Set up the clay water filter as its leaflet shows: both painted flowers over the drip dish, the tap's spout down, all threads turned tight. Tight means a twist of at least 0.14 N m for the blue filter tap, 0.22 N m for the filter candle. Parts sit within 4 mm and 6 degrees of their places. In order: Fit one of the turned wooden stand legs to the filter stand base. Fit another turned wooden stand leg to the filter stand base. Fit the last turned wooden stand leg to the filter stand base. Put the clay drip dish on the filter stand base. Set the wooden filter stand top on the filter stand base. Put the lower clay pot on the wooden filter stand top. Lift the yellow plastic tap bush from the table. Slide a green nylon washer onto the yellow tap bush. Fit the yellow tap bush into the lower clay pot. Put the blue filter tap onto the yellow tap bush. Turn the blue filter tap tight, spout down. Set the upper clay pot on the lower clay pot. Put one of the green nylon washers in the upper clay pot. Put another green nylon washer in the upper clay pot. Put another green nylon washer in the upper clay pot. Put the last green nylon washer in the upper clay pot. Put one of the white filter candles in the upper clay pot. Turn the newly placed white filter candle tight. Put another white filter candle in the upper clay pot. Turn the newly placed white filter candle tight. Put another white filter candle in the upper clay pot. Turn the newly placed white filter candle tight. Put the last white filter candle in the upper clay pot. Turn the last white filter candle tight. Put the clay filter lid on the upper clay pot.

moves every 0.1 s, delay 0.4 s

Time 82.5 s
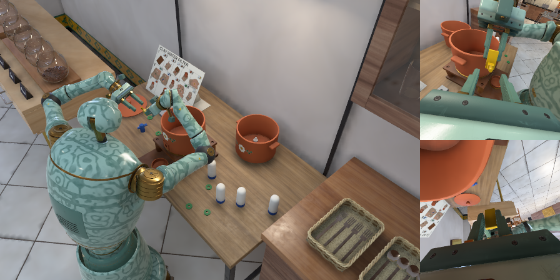C546 R419776578439569538447500415025e489786517 L407780587578542454449500414046e297776591

R500499500
R500499499
hold
R498497498500499500500
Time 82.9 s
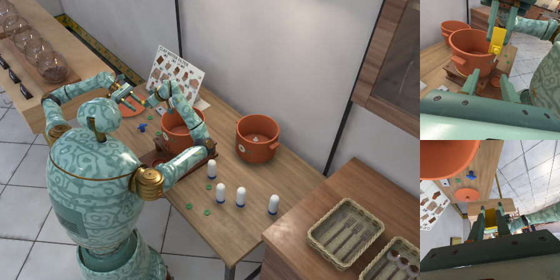C546 R419767578439569538447500415025e488780519 L407781586578542454449500414046e297776591

R495493496500498500500e502491499
R491488492500496500500e506479497
R487483487500495500500e510469494
R485478484500494500500e511459490
R486476481500495501500e512451484
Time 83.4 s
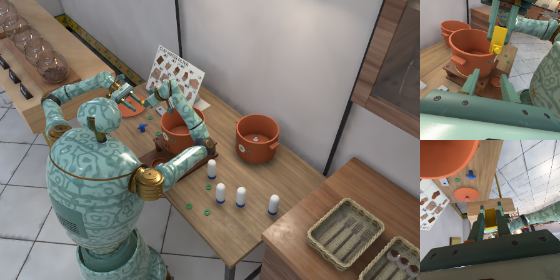C546 R418766578438569537448500414025e488778519 L407780586578542454449500414046e297776591

R488474480e511445478
R491475482500500501500e508446475
R494475485500502500500e504448473
R497477487500504500500e501454471 Le500499500
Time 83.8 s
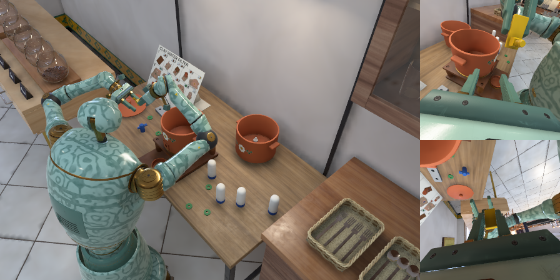C546 R412758572436570533455501411025e493761515 L407780587578542454449500414046e297776591

R499479489500505501500e499459472
R501483492500505501500e497469478
R501486495500504500500e496477484
R500491497e497486490
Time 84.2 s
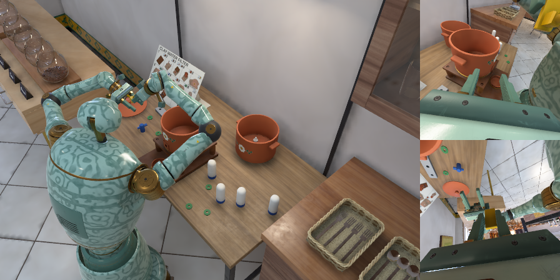C546 R409748565437570534453501412025e495740503 L407780586578542454449500414046e297776591

hold
hold
hold
hold
